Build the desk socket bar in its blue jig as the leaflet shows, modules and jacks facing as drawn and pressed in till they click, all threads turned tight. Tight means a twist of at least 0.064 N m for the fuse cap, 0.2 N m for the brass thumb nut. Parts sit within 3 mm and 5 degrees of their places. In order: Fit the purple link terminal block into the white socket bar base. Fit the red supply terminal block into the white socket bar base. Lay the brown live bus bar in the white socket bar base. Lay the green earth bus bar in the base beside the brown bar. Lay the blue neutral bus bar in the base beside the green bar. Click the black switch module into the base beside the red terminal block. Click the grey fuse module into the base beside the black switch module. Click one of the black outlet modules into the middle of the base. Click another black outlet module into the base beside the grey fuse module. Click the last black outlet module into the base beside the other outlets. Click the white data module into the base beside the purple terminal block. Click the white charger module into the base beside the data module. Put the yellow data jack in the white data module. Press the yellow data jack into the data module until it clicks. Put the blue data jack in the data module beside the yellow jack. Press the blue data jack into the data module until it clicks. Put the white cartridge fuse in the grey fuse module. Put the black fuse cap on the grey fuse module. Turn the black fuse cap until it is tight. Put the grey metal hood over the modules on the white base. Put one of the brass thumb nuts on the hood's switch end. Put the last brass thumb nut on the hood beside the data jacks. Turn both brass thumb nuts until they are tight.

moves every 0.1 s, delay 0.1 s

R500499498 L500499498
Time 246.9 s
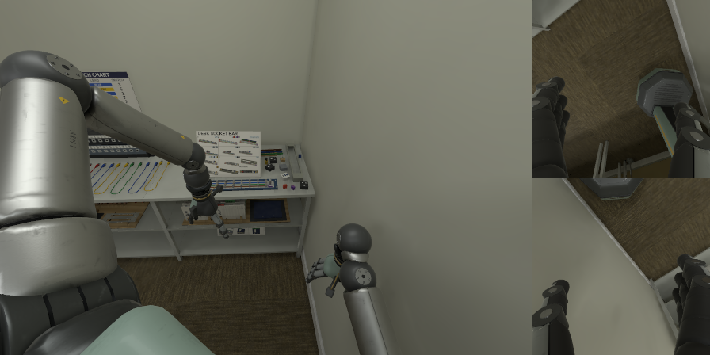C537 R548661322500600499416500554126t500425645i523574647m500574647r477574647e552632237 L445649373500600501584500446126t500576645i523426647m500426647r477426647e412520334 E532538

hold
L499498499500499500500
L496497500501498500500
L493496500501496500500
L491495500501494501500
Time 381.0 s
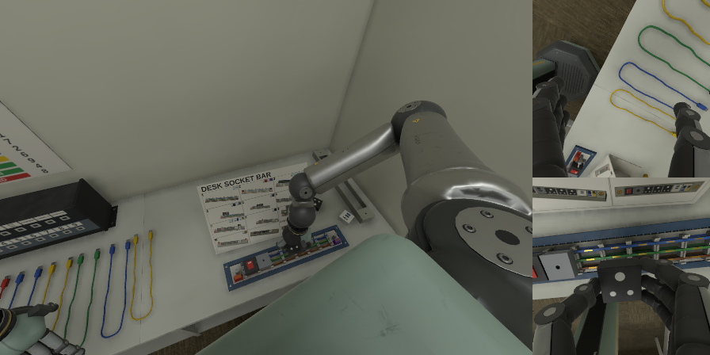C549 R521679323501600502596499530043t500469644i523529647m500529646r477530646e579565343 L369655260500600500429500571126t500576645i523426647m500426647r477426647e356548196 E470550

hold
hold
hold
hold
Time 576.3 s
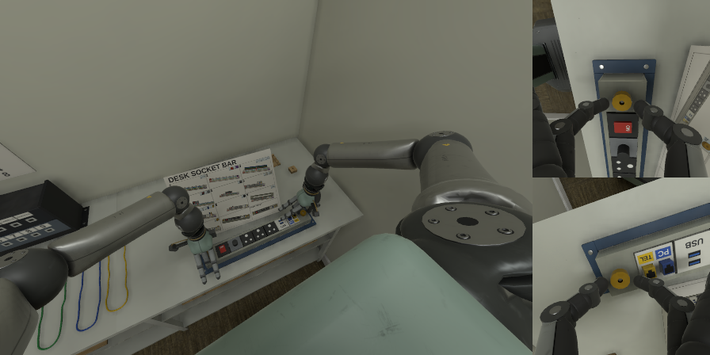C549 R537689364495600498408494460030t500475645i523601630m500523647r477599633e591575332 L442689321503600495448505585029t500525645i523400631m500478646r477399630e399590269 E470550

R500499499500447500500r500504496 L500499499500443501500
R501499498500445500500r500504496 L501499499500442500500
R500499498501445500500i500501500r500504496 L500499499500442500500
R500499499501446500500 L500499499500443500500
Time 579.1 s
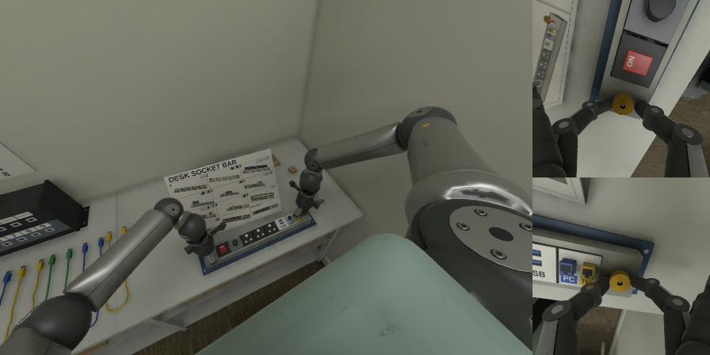C549 R538692364504600503575495566023t500477645i523602629m500517647r477597634e583567339 L442692321497600504560505420025t500525645i523401632m500483646r477398629e404608257 E470550

R500499499501514500500r500495503 L500499498500514500500t500492498i500499499m500510496r500504503e495492505
R500499499501530500500t500517494i500494505m500477490r500494505 L500499498501529500500t500486496i500502502m500519492r500506505
R500499499500547500500i500494505r500493504 L500499498502546500500t500485495i500505504m500522490r500506505
R500499499500555500500i500493505r500493504 L500499498503555500500t500486495i500506504m500523490r500506505
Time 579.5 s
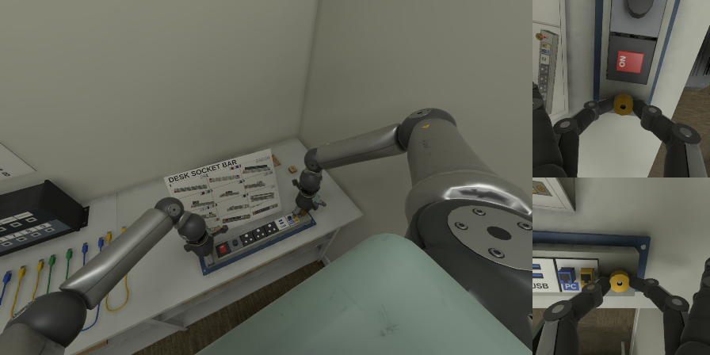C549 R538692364505600501596495527020t500479644i523595636m500516646r477592637e584569339 L442692321499600506520506402019t500521644i523404635m500485646r477402633e401605258 E470550

R500498499500557499500r500493504 L500499498505557499500i500506504r500506505e482486499
R500499499500557499500r500493504 L500498498505556498500i500505504r500507505
R500499498500558500500r500493504e501505498 L499499498504557498500i500507504r500507504
R500498498500558500500r500493504 L499499498502557499500i500507504r500507504
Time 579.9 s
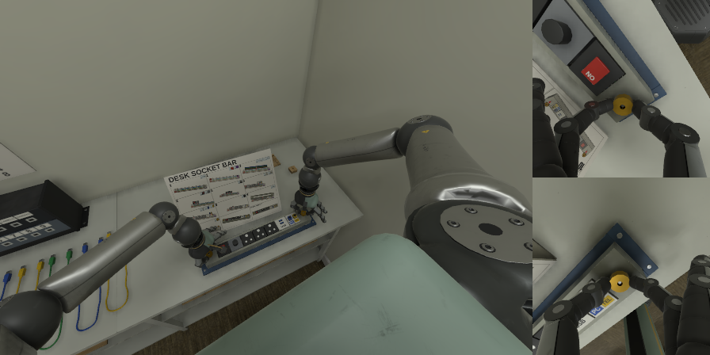C549 R538692364504600497583495445019t500479644i523586642m500516646r477584642e584572337 L443692321508599509439512421018t500521644i523410639m500485646r477410639e394599258 E470550

R500499499500559500500 L500499498501557499500i500504503m500523489r500507504
R500499499500558499500 L500499499501557499500i500505502r500507504
R500498498500558499500 L500499499501557500500i500504502r500507504e507479521
R500499498500558500500 L500499498501558501500i500501500r500506503
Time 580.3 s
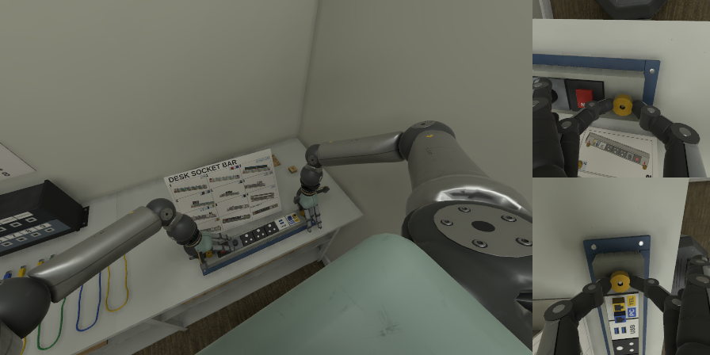C549 R538692364501600494511494401019t500479644i523586642m500517646r477579645e587574335 L443692321512599501401512494018t500521644i523418643m500485646r477418643e394591265 E470550

R500499499500558500500r500498500 L500499498501558503500i500502501r500505502
R500498499500558500500 L500499498502557504500
R500499499500559500500e505503496 L500499498503557504500
R500499499500558500500 L500499498503557502500
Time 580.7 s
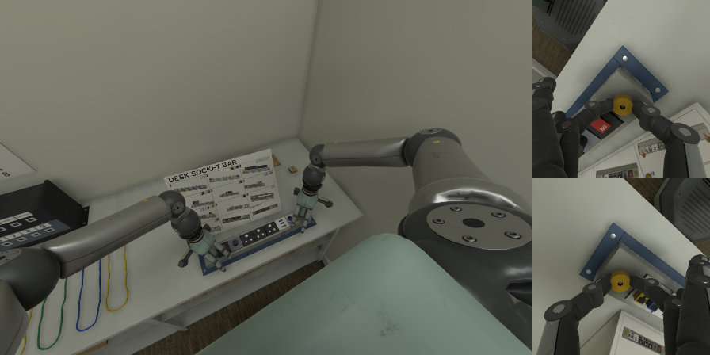C550 R538692364497600495438494422019t500480644i523586642m500517647r477577645e590576332 L442692320506600495424508565018t500521644i523419644m500485646r477422645e400583273 E470550

R499498499500557500500 L500499498502556501500
R499499499500557500500 L500499498501556500500
R500499499500558500500 L500499498500558500500e513481514
R500498499500558500500 L499499498500557500500
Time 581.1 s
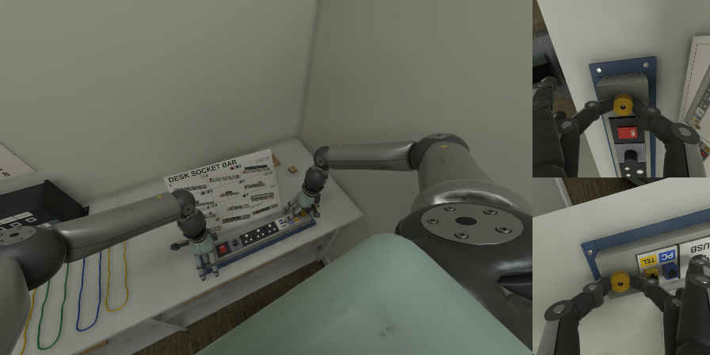C549 R538692364494600500400494496019t500480644i523586642m500517647r477577645e593578330 L442692320500600495499505600018t500521644i523419644m500485646r477423645e404575279 E470550

R500499499500558500500 L499499498500557499500
R500499499500557500500e499504499 L500499498501556499500e505495504
R500498499500558500500 L500499498501557499500e500502499
R499499499500558500500 L500499498500557499500e500503499
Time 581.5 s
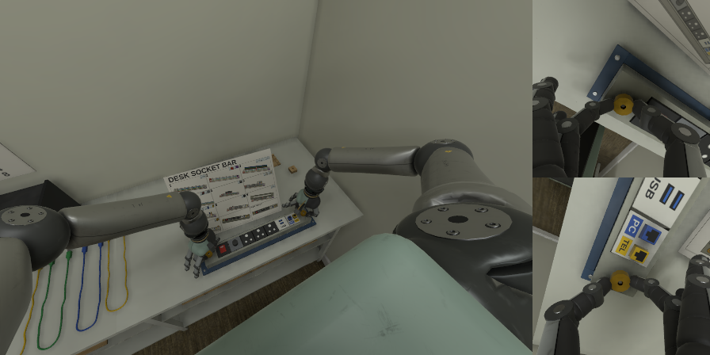C550 R538692364497600504441495581019t500480644i523586642m500517647r477577645e594580328 L442692320496600497582505557018t500521644i523420644m500485646r477423645e406572281 E470550

R500499499500558500500 L500499498500557500500e500500500
R500498499500558500500 L501499498501556500500e499499500
R501499499500557500500 L501499498501555499500
R501499499500538499500 L501499498500537499500
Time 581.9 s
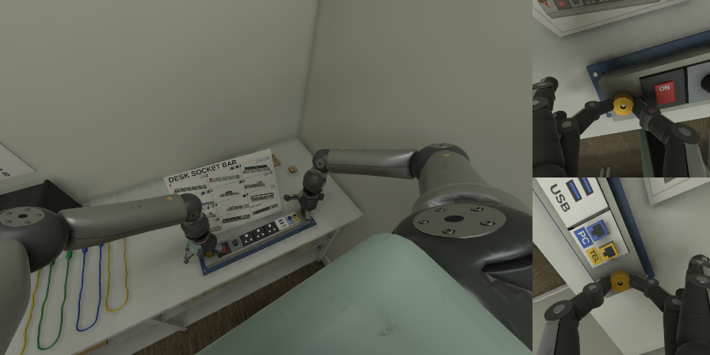C550 R538692364501600505524495597019t500479644i523586642m500516646r477577645e593583327 L442692321495600501597505476018t500521644i523420644m500485646r477423645e406570281 E470550

R500498499500515500500 L501499497500515500500
hold
hold
L500499498500500500500
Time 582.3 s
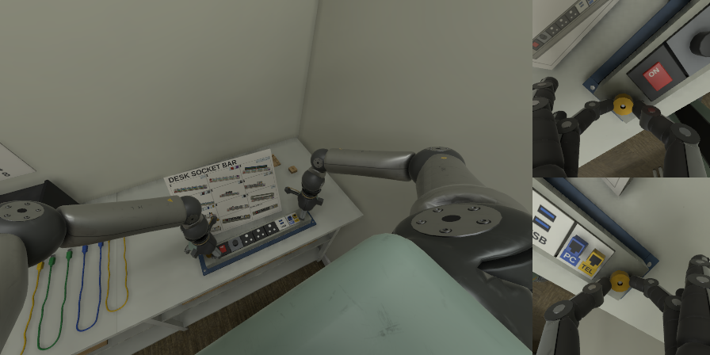C550 R538692364501600505537495593019t500479644i523586642m500516646r477577645e593584327 L442692321495600502593506463018t500521644i523420644m500485646r477423645e406569281 E470550

hold
hold
hold
R500499499500498499500t500511496i500502499m500483493 L500499498500497499500t500490497i500501500m500516493
R500498499500496499500t500503499i500501500m500495498 L500499497500495499500t500497499m500505498
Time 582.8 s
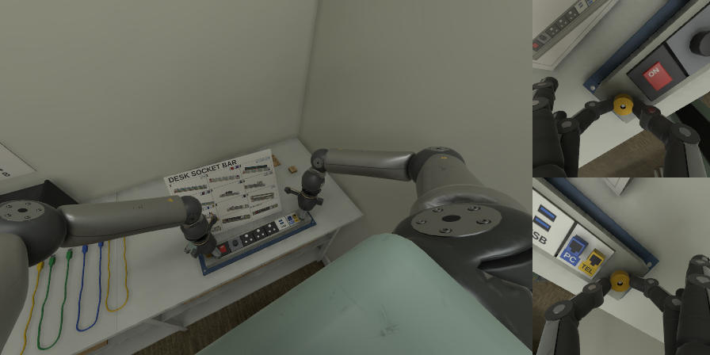C550 R538692364502600505537495593019t500479644i523586642m500516646r477577645e592584327 L442692321495600502592506462018t500521644i523420644m500485646r477423645e406569282 E470550

R501497499500494500500t500499500m500501500 L500498497500493500500t500501500i500499500m500499500
R501496499500490500500 L500496498500489500500i500499500
R500494499501473500500t500499500m500501500 L500494499500471500500t500501500
R498493498501455500500i500501500m500501500 L499492500500452500500t500501500m500500499
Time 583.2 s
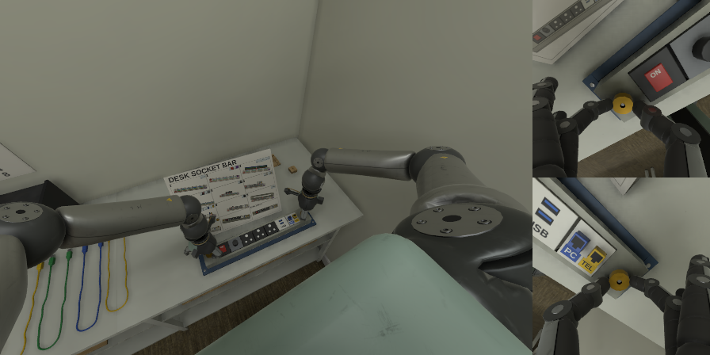C550 R538691364501600505515494599023t500477645i523585642m500518647r477577645e593583327 L442691321495600501599505485022t500523644i523419644m500483646r477423645e405570281 E470550

R498495498500447500500t500497500i500503498m500504500r500503499 L499495499500443500500t500502500m500499500
R499498498499446500500i500506496m500505500r500508496 L499498499500442501500i500498499m500497500r500497499
R499499499500445500500t500498500i500510493r500513493 L499500499500442501500i500489493m500495501r500487493
R499499499500445500500i500509494r500514492e498493505 L500499499500442500500i500487492m500495501r500486492
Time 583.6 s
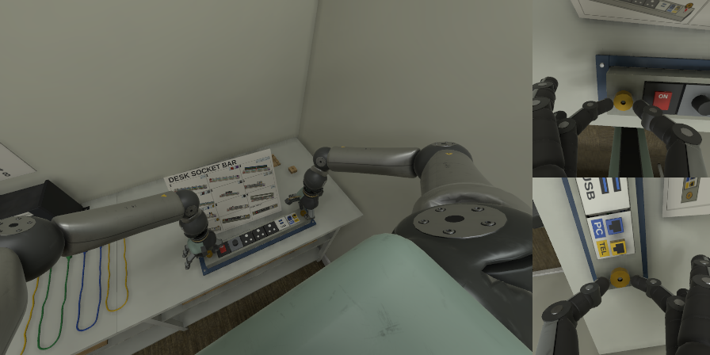C549 R538690364497600504439495579029t500475645i523590639m500522647r477583642e594580328 L442690321496600497575505565026t500524644i523417643m500481646r477419644e403577277 E470550

R500499498500446500500i500507494r500516490 L500499498500442500500t500500501i500487492r500486492
R500498499500446500500i500506495r500512492 L500499498499442500500i500487491r500488492
R500499498500446500500r500509493 L500499498499443500500i500491492r500490493
R499499498500446501500i500504496r500505496 L501500498500443501500r500492493
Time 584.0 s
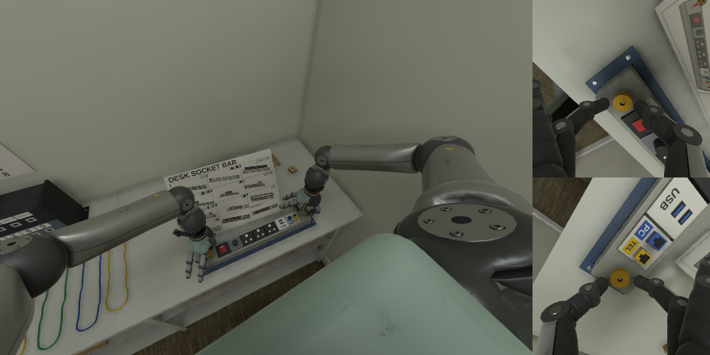C549 R538690364495600501402495519030t500475645i523595636m500523647r477598633e594577329 L442689321500600495509505599029t500525645i523402634m500478647r477405635e401585273 E470550

R499499498500446500500i500504497 L500500499500442501500i500496496r500494495
R500499498500446500500i500504497r500502498e490497508 L500499499500443500500
R500499498500445500500i500503497 L499499499500442500500i500496496
R500498499501446500500i500504496 L500499499500442500500
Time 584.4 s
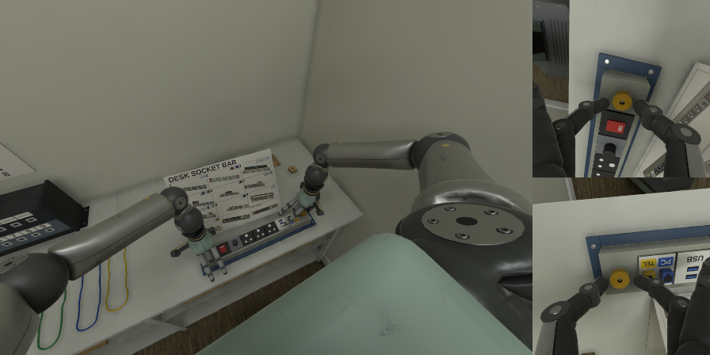C549 R538690364496600496419494442030t500475645i523598633m500523647r477602630e591576332 L442690321504600496430505571029t500524645i523402633m500478647r477398629e399592267 E470550

R500499498501446500500i500504496 L501499499500443500500
R500499499500446500500 L500499498499443500500
R500499499500446500500e489495508 L500499499499443500500
R500499499500446500500 L500500499500443500500i500496496
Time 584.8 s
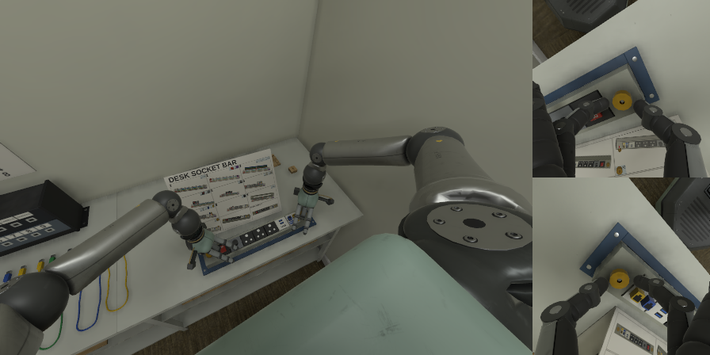C549 R538690364500600494497494400030t500475645i523602629m500523647r477602629e588574335 L442690321505600501402505482029t500524645i523403634m500478647r477397629e398599262 E470550

R500499499500446500500 L499500499500442500500
R500499498500445500500 L499500498500442500500
R500498498501445500500 L500499499500442501500
R500498499501446500500 L500499498499442501500
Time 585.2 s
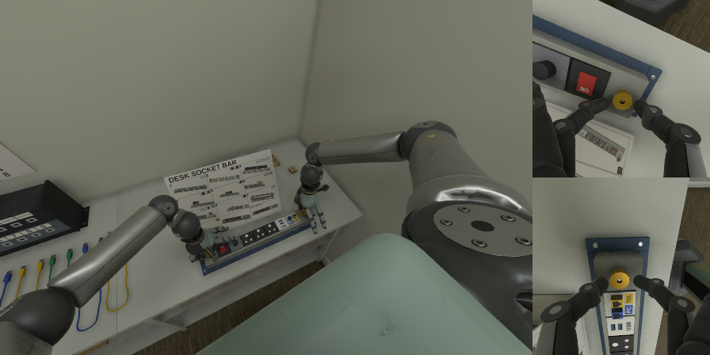C549 R538690364504600495564494423030t500475645i523602629m500523647r477602629e586573336 L442690321503600504442505419029t500524645i523403634m500478647r477397629e401605257 E470550

R500499500500446500500e494493506 L500499499500442500500i500496497e509509498
R499499500500446500500 L500499499500443500500
R499499499500448500500 L500500499500445500500e503497506
R500499498500448500500 L500502498500447500500i500496496e502494508
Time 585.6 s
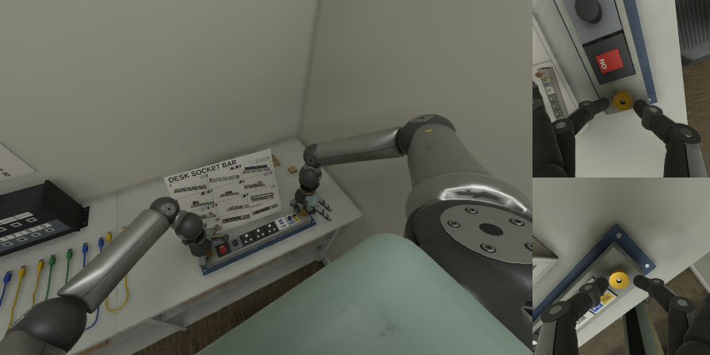C549 R538690364506600500600494503030t500475645i523602629m500523647r477602629e584569338 L442690321499600505534505406029t500524645i523401632m500478647r477397629e403608257 E470550

R500500499500447500500 L498502498500465500500
R500502499500449500500 L500501498500487500500i500496497
R499501499500467500500 L500499498500498500500
R500500499500487500500
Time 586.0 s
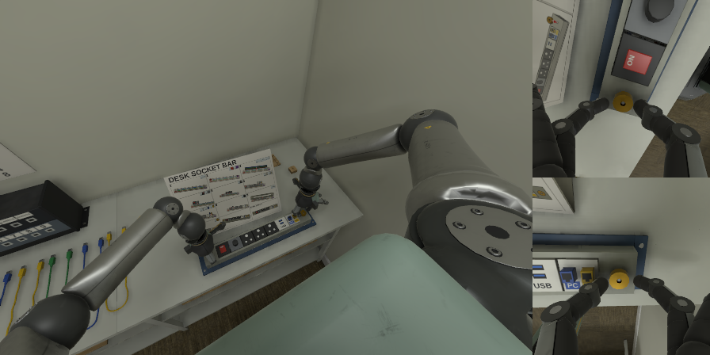C549 R538691364505600503575494566030t500475645i523602629m500523647r477602629e584568339 L442691321497600504561505421029t500524645i523399630m500478647r477397629e404607258 E470550

R500499498 Li500499499
hold
Rt500501500m500498500 Lt500498500m500502500
R500501499t500505500m500495500 L499502499t500495500m500505500
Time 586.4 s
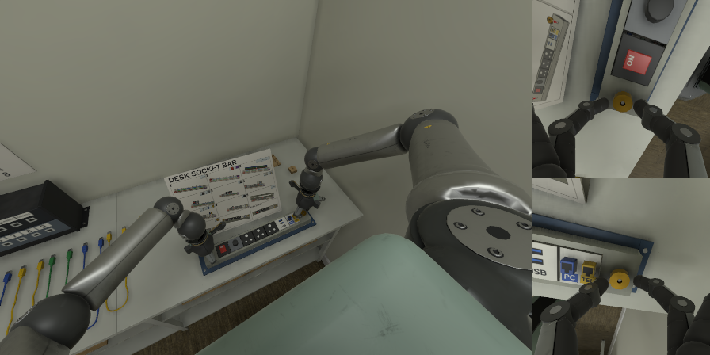C549 R538691364504600503574495567030t500475645i523602629m500523647r477602629e584568339 L442691321497600504561505421029t500524645i523398629m500478647r477397629e404607258 E470550

R500503498501501501500 L499504500t500495500
R500502498t500505500m500495500 L500503499500501500500t500499500m500505500
R500500499500502500500t500501500m500499500 L500501499500502500500t500498499m500502499
Rt500504498i500499501m500493497r500499501 L500500499500502500500t500494498i500502502m500508497r500502502
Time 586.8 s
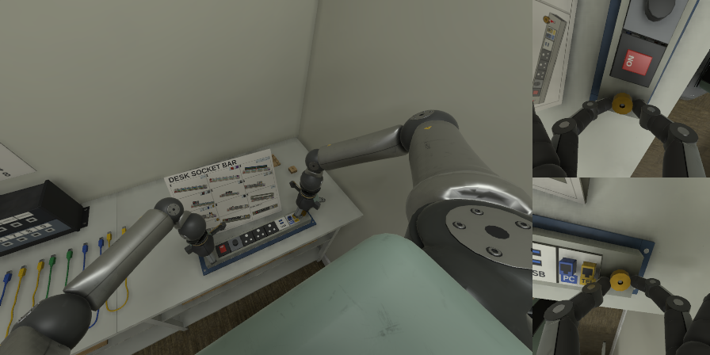C549 R538692364504600503576495565022t500478645i523602629m500518647r477602629e584568339 L442692321497600504559505420022t500522645i523398629m500482647r477397629e404608258 E470550

R500499499500503500500t500510496i500496503m500485493r500497503 L500499499501503500500t500488496i500506505m500516494r500506505
R500499499500508500500t500516494i500494505m500477490r500494505 L500499499501507500500t500486495m500520492
R500499499500515500500i500494505m500479491r500494505 L500499499500514500500t500486495i500506505r500506505
R500499499500531500500i500494505m500479491r500494505 L500499499501531500500t500486495i500506505r500506505e490484509
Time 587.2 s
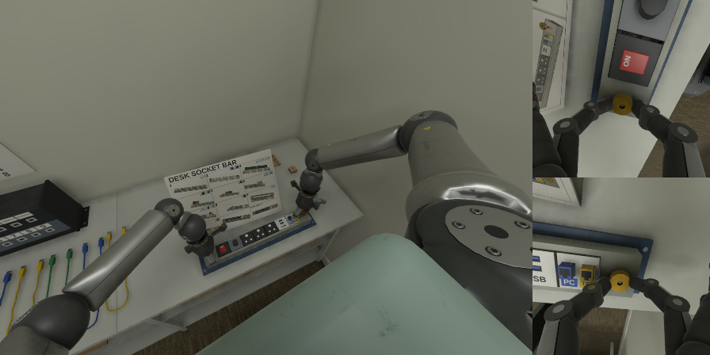C549 R538692364504600503583495556018t500479644i523597633m500515645r477598633e584569338 L442692321497600504550505413019t500520645i523403634m500484646r477403634e404607258 E470550

R500499499500548499500t500516494i500494505r500494505 L500499499502548500500i500506505r500506505
R500499498500556499500i500493505r500493505 L500499499503555500500t500485495i500507505m500520492r500507505
R500499498500558500500i500493504r500493504 L500499498505557499500t500484494m500522490r500506504
R500499499500557500500i500493504r500493504e499505499 L500499498505557498500e483485500
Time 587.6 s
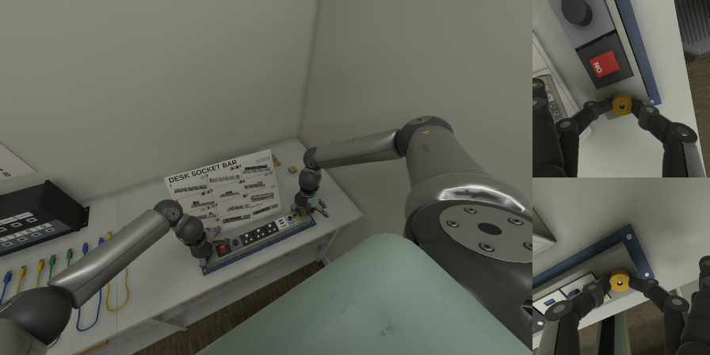C549 R538692364505600498595495470018t500480644i523589639m500516646r477589639e585572337 L442692321504599509465510407018t500519644i523411640m500483646r477411640e396600258 E470550

R500498498500557499500i500493504r500493504 L500499498504556498500i500502501r500504502
R500498498500558499500i500493504r500493504 L500499499502557498500i500503501m500523489r500504502
R500499498500558500500i500493504r500493504 L500499499501557499500i500503502r500504502
R500499498500558500500i500493503r500493503 L500499499501557499500i500504502r500505502
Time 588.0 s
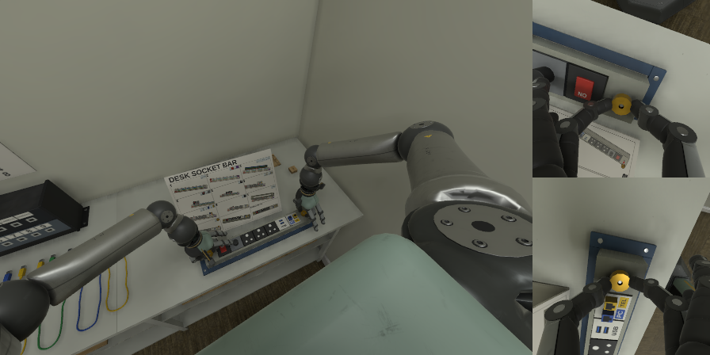C549 R538692364502600495538495408018t500480644i523581644m500516646r477582643e586574336 L442692321512599504407512467018t500519644i523413641m500483646r477415642e393593262 E470550

R500499498500558499500 L500499499501557500500i500505503r500505502
R500499498500558499500 L501499498501557501500t500486495i500502501m500524489r500505502
R500498498500558500500e505503496 L501499498501557503500i500502501r500504502
R500498498500557500500 L500499498502557504500
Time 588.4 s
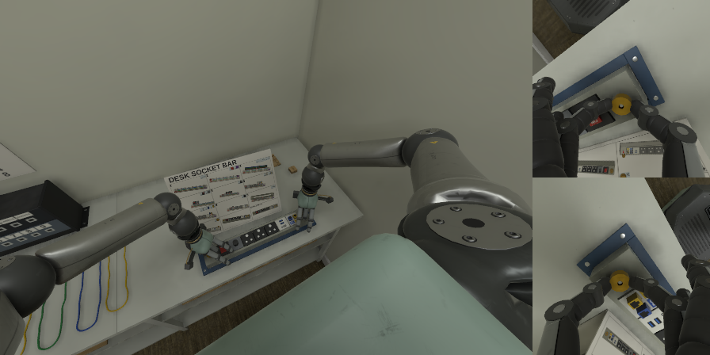C550 R538692363498600495453495412018t500480644i523577645m500516646r477578645e589577333 L443692321508600495414509550018t500519644i523417643m500483646r477421644e398586270 E470550

R500499499500557500500 L500499498503556503500
R500499499500558500500 L499499497503556502500
R499498498500558500500 L499499497502557500500i500502501
R499498498500557500500 L498499498501557500500
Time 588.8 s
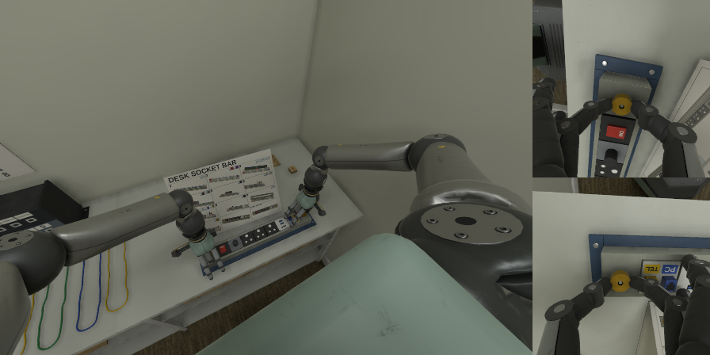C550 R538692364495600498405495468018t500480644i523577645m500516646r477578645e592579330 L442692321502600495470505595018t500520645i523418644m500484646r477422645e402579276 E470550

R499499499500558500500 L498499498501557500500e512480514
R500498499500559500500e502503497 L498499499500557500500
R500498499500558500500 L498499499500557500500
R500499499500558500500 L498499499501557499500e506494505
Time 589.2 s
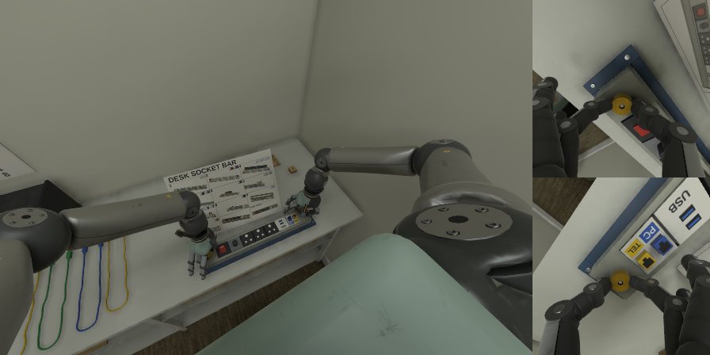C549 R538693364495600502415495552018t500480644i523577645m500516646r477578645e593580328 L442692321497600495553506585018t500520645i523419644m500484646r477422645e407570282 E470550

R499498499500558500500 L498499499501557499500e496508496
R499498499500558500500 L499500499501557500500e495511495
R500499499500558500500 L499499499501557500500e497502498
R500499499500558500500 L499499499500557500500
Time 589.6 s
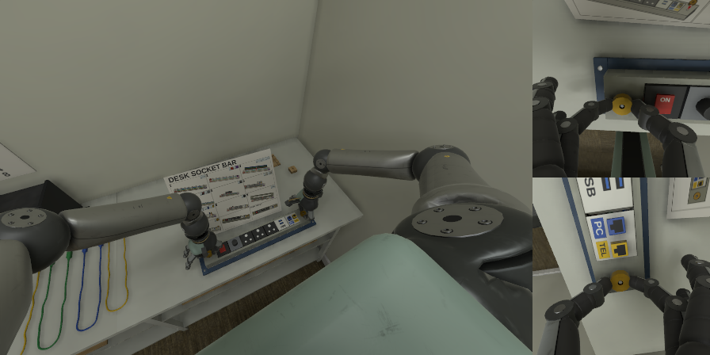C549 R538692364499600505485495599018t500480644i523577645m500516646r477578645e594583327 L442692321495600500599505515018t500520645i523419644m500484646r477422645e406572281 E470550

R500499500500556499500 L499500499500555500500
R501498500500536500500 L499499499500535500500
L499499499500513499500
hold
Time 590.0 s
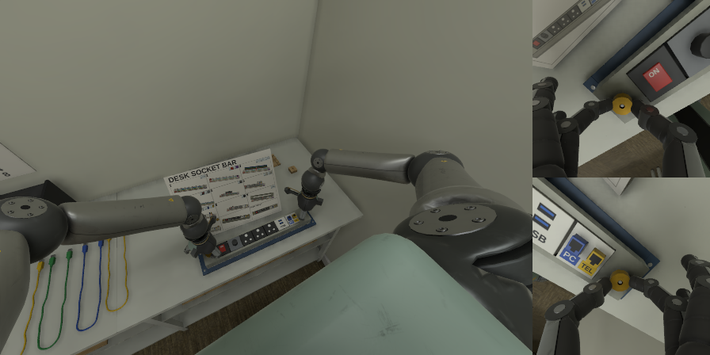C549 R538692364501600505538495592018t500480644i523577645m500516646r477578645e593586326 L441692321495600502593505462018t500520645i523419644m500484646r477422645e407567283 E470550

hold
R501499499500498499500t500512495m500483493 L499499499500498500500t500487495m500518492
R501498499500496499500t500505499m500493498 L500499499500496500500t500495499m500507498
R501497499500494500500t500499500m500501500 L500498499500494500500t500501500m500500501
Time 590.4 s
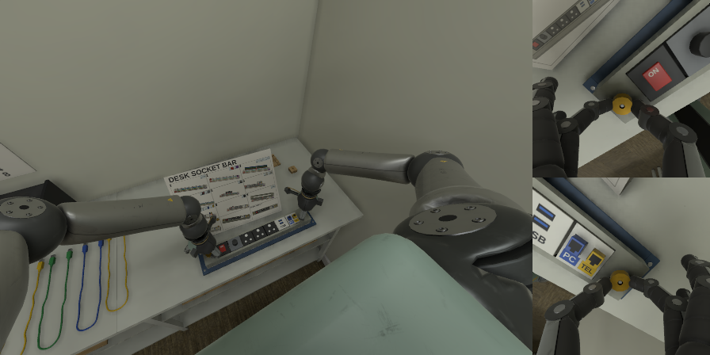C549 R538692364502600505536495593019t500480644i523577645m500516646r477578645e592586326 L441692321495600501594505465019t500520645i523419644m500484646r477422645e407567282 E470550

R500496499500490500500 L500496499500489500500m500499500
R500494499501473500500m500501500 L500495498500473501500
R499492499501455500500t500500499m500501500e502489504 L500494497500456501500t500500499m500500499
R499494499500447500500t500498500i500502499m500503500r500502499e501489505 L500496498500447500500t500502499m500498499
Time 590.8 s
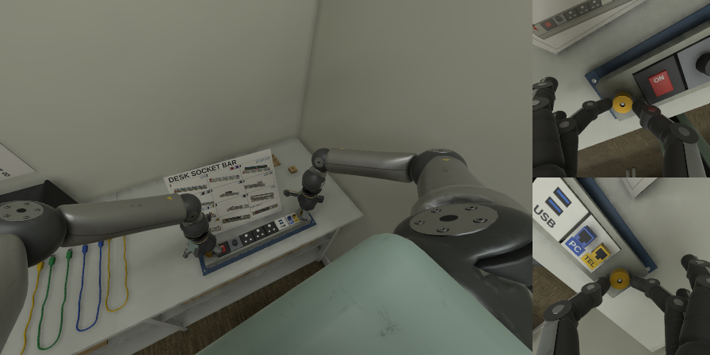C549 R538691364500600506498494600022t500478645i523577645m500518646r477578645e594583327 L441691321494600500600506504023t500522645i523419644m500482646r477422645e405570281 E470550

R498498499500446500500t500497500i500505498m500504500r500505498e500493504 L500498498500446500500t500503499m500497499
R499500498500446500500t500498500i500512494m500504500r500512494 L500500498500446501500t500503500i500492495m500496500r500491495
R499499498500446500500i500514492r500514492 L501499499500446501500t500501500i500487492r500486492
R500498499500446500500i500514492m500502500r500513492 L500499499500445500500i500486492m500498501r500484490
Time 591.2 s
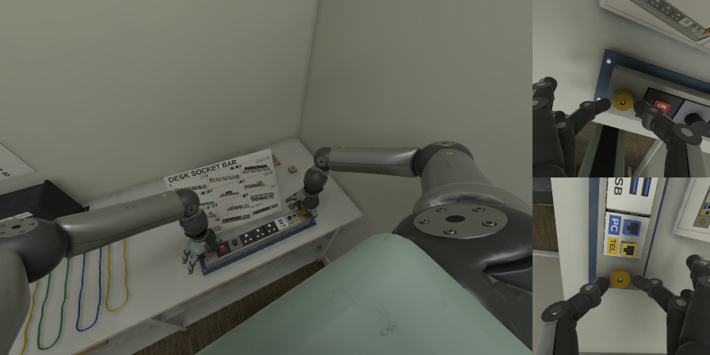C549 R537690364496600504426495567028t500476645i523587640m500522646r477587640e594580328 L442690321496600496565506576028t500525645i523414641m500479646r477416642e403578277 E470550

R500499498500446500500i500512492r500512491 L500499498500446500500i500487491r500487491
R500499498500446500500t500499500i500510493r500509493 L500500498500445500500i500490492r500490493
R499499498500446500500i500507494r500507495 L500499498500445500500i500492494m500499500
R499498499500446501500e493494507 L500499499499446500500r500495497
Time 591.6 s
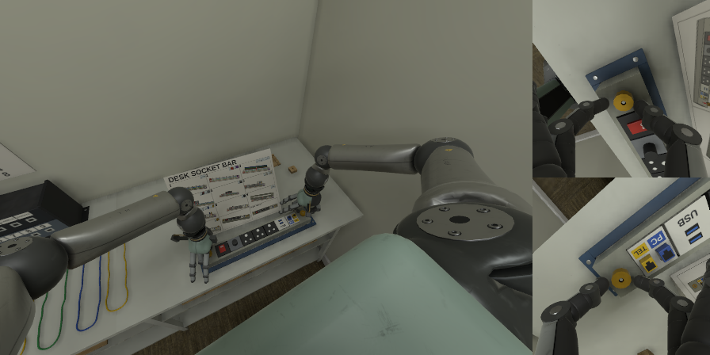C549 R537690364495600499402495482029t500475645i523601631m500523646r477601631e593578329 L442690320501600495479505598029t500525645i523399631m500477647r477401632e400585273 E470550

R500499499500446500500r500503498 L500499499499446500500r500496497
R500499499501446500500i500503497 L501500499500446501500i500499499
R500499497500446500500r500501499 L501500499500446501500r500499499
R501498498500447500500 L500499499500447500500r500498498
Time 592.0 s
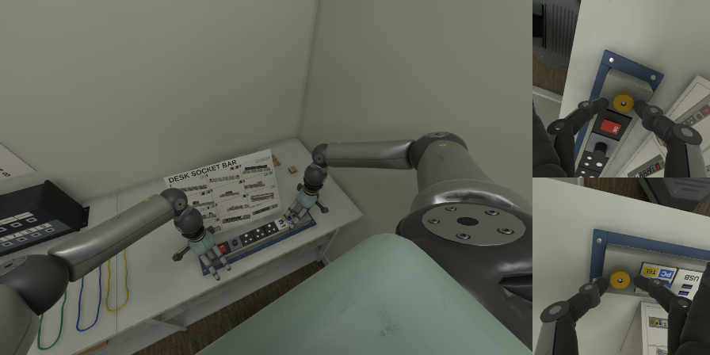C549 R538690363497600495446494416030t500475645i523600632m500523646r477602629e591577332 L442690321504600497414505551030t500525645i523398630m500477647r477400631e399591268 E470550

R500499499500447500500 L500499499500447500500
R500499499500447500500 L499499499500446500500
R500499499501446500500e491494508 L500499499500446500500
R500499498501446500500 L500499499500446500500e499506495
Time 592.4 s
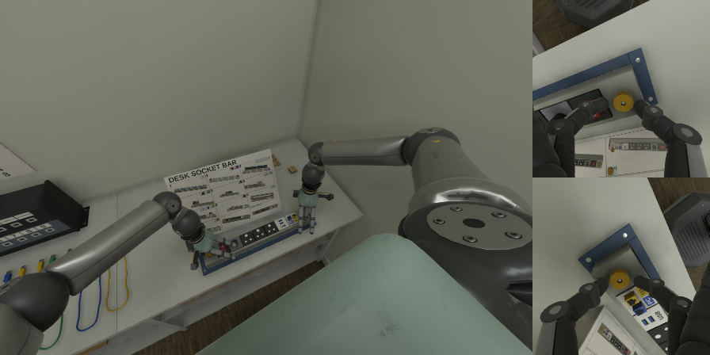C549 R538690364501600495523495403030t500475645i523600631m500523646r477603629e588575334 L443690321505600501404505473030t500525645i523398629m500477647r477400631e398598262 E470550

R500499498500446500500 L500499499500446500500
R500500499500446500500 L499499499500446500500e502506496
R500502499500451500500 L500500498499446500500e502503499
R500501499500469500500 L500500499500445500500
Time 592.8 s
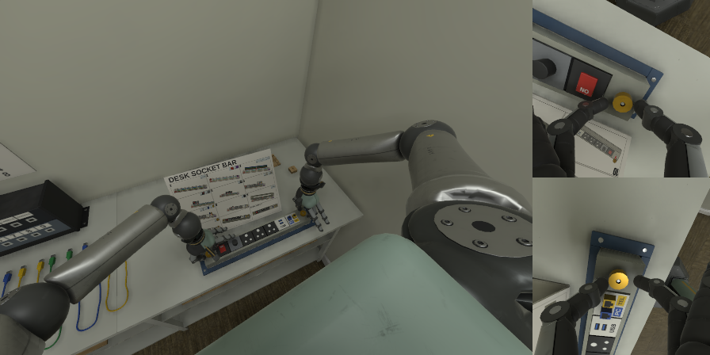C549 R538691364504600496580494440030t500475645i523600631m500523646r477603629e585573337 L442690321503600504446505416030t500525645i523398629m500477647r477400631e398600261 E470550

R500500499500489500500 L500502499500450500500
L500502498500469500500
L499500498500489500500
hold
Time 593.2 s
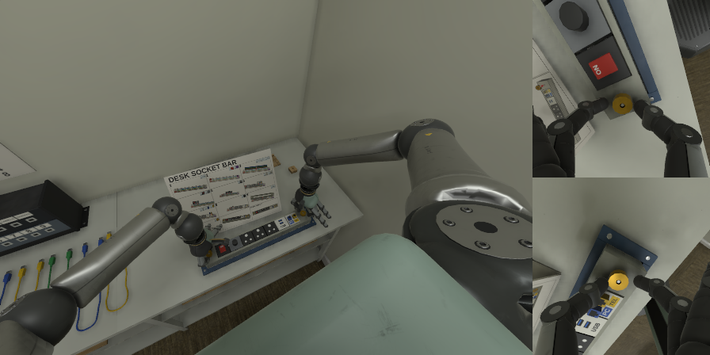C549 R538691364505600497585494448030t500475645i523600631m500523646r477603629e585573337 L442691321501600505491505401030t500525645i523398629m500477647r477400631e400603259 E470550

L500500499500500500500
hold
hold
R499501498t500501500i500503498m500499500 L498501499t500499500m500502500
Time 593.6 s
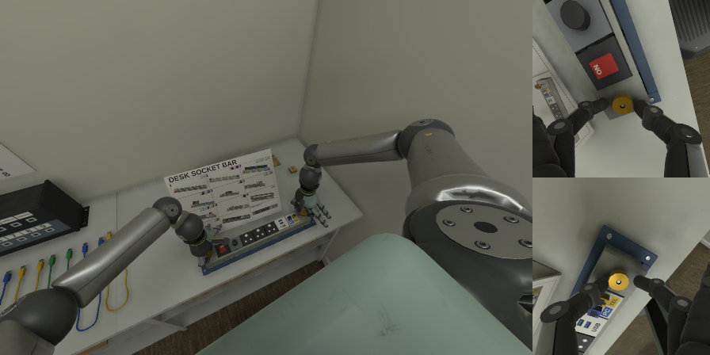C549 R538691364505600497585494448030t500475645i523600631m500523646r477603629e585573337 L442691321501600505491505401030t500525645i523398629m500477647r477400631e400603259 E470550

R499503498501501500500t500504500m500496500 L497503499500501500500t500496500m500505500
R499502498501502500500 L498503499
R499500498500502500500t500504500m500496500 L500501499500502500500t500496500m500505500
Rt500499500m500496500 L500499499501502500500t500501500m500505500
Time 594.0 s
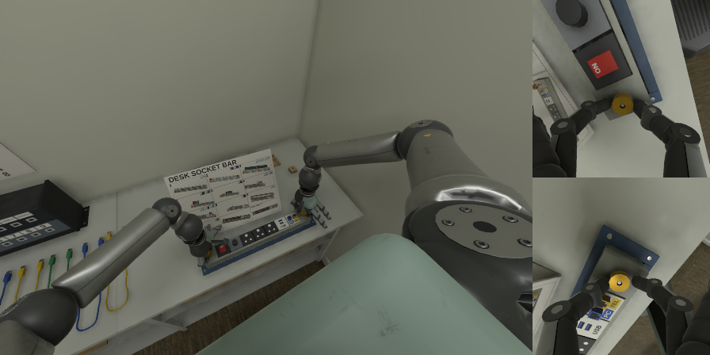C549 R538692364505600497584495446024t500478645i523602629m500519646r477603629e585573337 L442692321501600505489505401024t500523645i523398629m500481647r477400631e400603259 E470550

R500499499500503500500t500498500m500496500 L500500499501503500500t500495499m500508498r500498498
R500499499500508500500t500501500m500499500 L500500499500508500500t500484494i500505504m500523489r500501500
R500499499500516500500t500512496i500497503m500484494r500497503 L500500499500516500500t500474488i500506505m500536479r500504503
R499499498500533500500t500523491i500494505m500470484r500494505 L500500499503532499500t500472486i500506505m500539475r500506505
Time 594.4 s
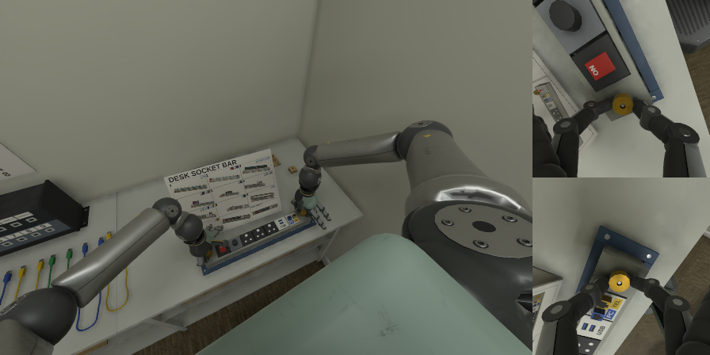C549 R538692364504600496572495431020t500478645i523602630m500516646r477602630e585574336 L442692321502600505470505405018t500521644i523402633m500485645r477405636e400602259 E470550

R499499498500550500500t500529486m500461475 L499499498505547497500i500506505r500505504e483487498
R499499498500557500500i500494505m500462476r500494505 L499499499505554496500t500473487i500506505m500538477r500503502
R499498499500558500500t500528487i500494505r500494505 L499499499504556496500t500474488i500507505r500503502
R499498499500558500500i500493505r500494505 L499499499503556497500i500507504m500539476
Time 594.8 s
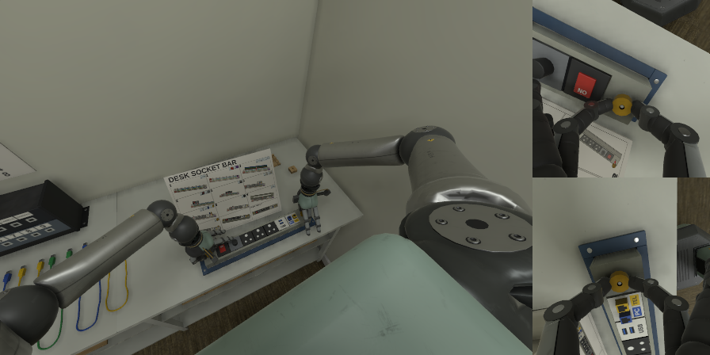C549 R537692363500600495507495400018t500480644i523596635m500515645r477596635e587576334 L442692321510599506417512446017t500519643i523407637m500484646r477409639e394597260 E470550

R499498499500558500500r500493505 L499499500502555499500i500506504r500503502
R499498499500558500500i500495503 L500499500501555501500i500506504m500540475r500503502
R499498499500558500500i500494504e504502496 L501499500501555502500i500507504e514480524
R499498499500558500500i500493504r500498501 L501499499501555502500i500504502r500502501
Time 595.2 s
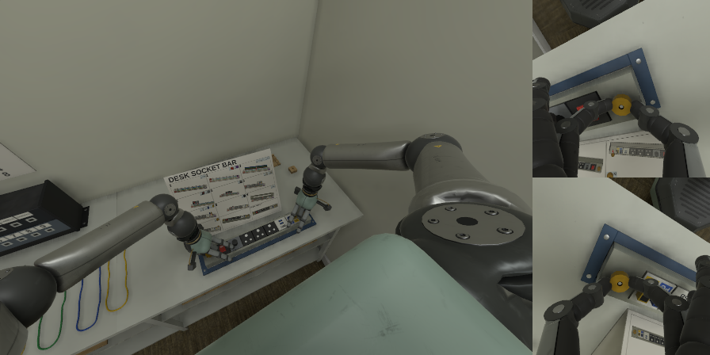C549 R537693363496600496427495431018t500480644i523589640m500515645r477589640e590578331 L442693321510599497404510525017t500519643i523415642m500484646r477412641e397589268 E470550

R499498499500558500500r500498501 L500499498502555503500
R499498499500558500500i500497501r500497502 L500499498503555502500i500502501
R499498499500556500500i500497501r500496502 L500499498503555501500i500503501r500502501
R499498498500546500500 L499499498502555501500
